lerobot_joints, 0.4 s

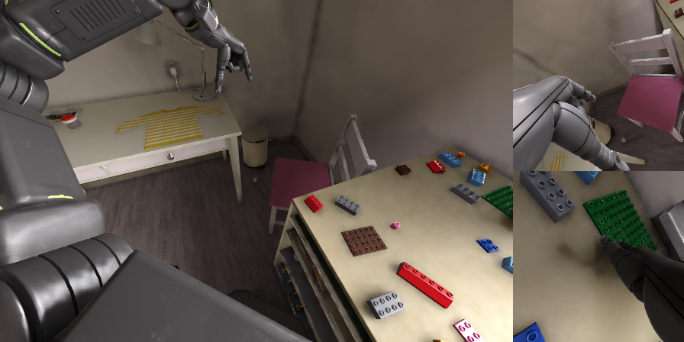R joints 99 63 -114 64 83 -63 37, 552 -541 837, -28 7 -96, 79 -56 -27, 25, tips 46 87 63, 23 121 81, 4 130 84, -14 118 86, -33 103 72. L joints 135 60 -107 102 104 -72 19, 509 249 1121, 0 0 -100, -92 39 0, 61, tips 13 11 103, 13 -89 104, 5 -36 63, -8 -34 56, -18 -33 50. Torso joints 622. Base. Head 23 48. Camera 125 30 1290, 61 26 -75, 39 -92 0
{"right_j1.pos": 98.8, "right_j2.pos": 63.3, "right_j3.pos": -114.5, "right_j4.pos": 63.6, "right_j5.pos": 83.2, "right_j6.pos": -62.5, "right_j7.pos": 37.2, "right_grip.pos": 32, "right_thumb_x.pos": 46.3, "right_thumb_y.pos": 87.2, "right_thumb_z.pos": 62.7, "right_index_x.pos": 22.5, "right_index_y.pos": 120.6, "right_index_z.pos": 81.2, "right_middle_x.pos": 3.5, "right_middle_y.pos": 129.9, "right_middle_z.pos": 84.2, "right_ring_x.pos": -14.1, "right_ring_y.pos": 118.0, "right_ring_z.pos": 86.5, "right_little_x.pos": -33.2, "right_little_y.pos": 102.9, "right_little_z.pos": 71.9, "left_j1.pos": 135.0, "left_j2.pos": 60.4, "left_j3.pos": -107.4, "left_j4.pos": 101.9, "left_j5.pos": 103.8, "left_j6.pos": -71.8, "left_j7.pos": 19.3, "left_grip.pos": 75, "left_thumb_x.pos": 12.7, "left_thumb_y.pos": 10.6, "left_thumb_z.pos": 103.2, "left_index_x.pos": 12.9, "left_index_y.pos": -88.9, "left_index_z.pos": 103.9, "left_middle_x.pos": 5.4, "left_middle_y.pos": -36.4, "left_middle_z.pos": 62.8, "left_ring_x.pos": -8.4, "left_ring_y.pos": -33.6, "left_ring_z.pos": 55.7, "left_little_x.pos": -18.3, "left_little_y.pos": -33.0, "left_little_z.pos": 50.4, "t1.pos": 621.6, "forward.pos": 0.0, "left.pos": 0.0, "turn_left.pos": 0.0, "pan.pos": 22.7, "tilt.pos": 48.4}

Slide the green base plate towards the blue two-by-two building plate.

{"right_j1.pos": 102.2, "right_j2.pos": 73.0, "right_j3.pos": -115.0, "right_j4.pos": 81.5, "right_j5.pos": 76.0, "right_j6.pos": -65.9, "right_j7.pos": 46.0, "right_grip.pos": 31, "right_thumb_x.pos": 46.9, "right_thumb_y.pos": 86.9, "right_thumb_z.pos": 62.4, "right_index_x.pos": 22.6, "right_index_y.pos": 120.3, "right_index_z.pos": 81.3, "right_middle_x.pos": 3.8, "right_middle_y.pos": 128.1, "right_middle_z.pos": 86.0, "right_ring_x.pos": -14.3, "right_ring_y.pos": 121.8, "right_ring_z.pos": 81.6, "right_little_x.pos": -33.2, "right_little_y.pos": 103.0, "right_little_z.pos": 71.8, "left_j1.pos": 135.0, "left_j2.pos": 60.4, "left_j3.pos": -107.4, "left_j4.pos": 101.9, "left_j5.pos": 103.8, "left_j6.pos": -71.8, "left_j7.pos": 19.3, "left_grip.pos": 75, "left_thumb_x.pos": 12.6, "left_thumb_y.pos": 10.4, "left_thumb_z.pos": 103.3, "left_index_x.pos": 13.5, "left_index_y.pos": -89.1, "left_index_z.pos": 104.2, "left_middle_x.pos": 5.3, "left_middle_y.pos": -36.6, "left_middle_z.pos": 63.3, "left_ring_x.pos": -8.7, "left_ring_y.pos": -33.7, "left_ring_z.pos": 56.3, "left_little_x.pos": -18.0, "left_little_y.pos": -32.7, "left_little_z.pos": 51.0, "t1.pos": 621.4, "forward.pos": 0.0, "left.pos": 0.0, "turn_left.pos": 0.0, "pan.pos": 22.7, "tilt.pos": 48.4}
